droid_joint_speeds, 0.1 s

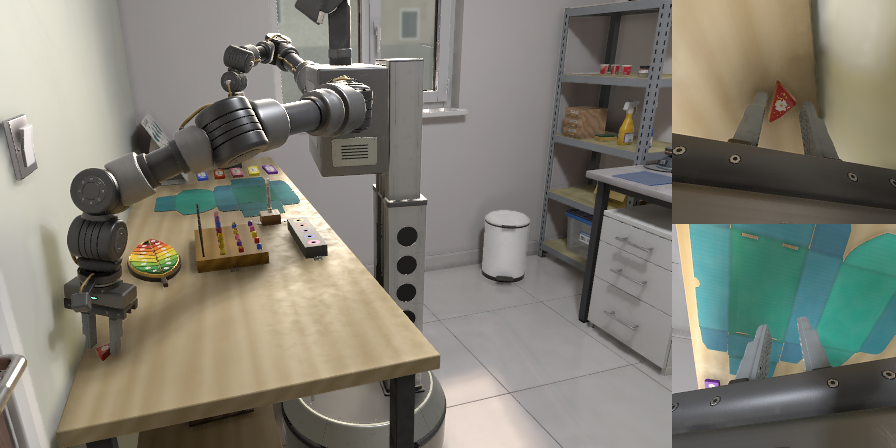R joints 141 63 -131 135 -80 19 -149, 365 -409 214, 0 0 -100, 83 56 0, 29. L joints 93 52 -122 57 -56 19 -6, 586 584 24, 15 -5 -99, 95 -28 15, 36. Torso joints 703. Base. Camera 262 1428 515, -12 -94 -33, -99 14 -3

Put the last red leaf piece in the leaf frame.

[0.00, 0.00, 0.00, 0.00, 0.00, 0.00, 0.00, 0.73, -0.02, -0.01, 0.00, -0.03, 0.02, 0.01, -0.01, 0.78, 0.000, 0.000, 0.000, 0.00]
